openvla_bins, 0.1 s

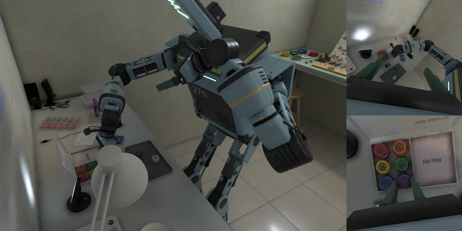R -327 196 1101, -27 90 33, -56 -43 71, 33. L -14 -127 783, -71 21 67, 41 -65 63, 110. Base. Camera 763, 1 -86 -50

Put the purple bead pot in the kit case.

128 130 129 128 128 128 67 128 128 128 128 128 128 255 128 128 128
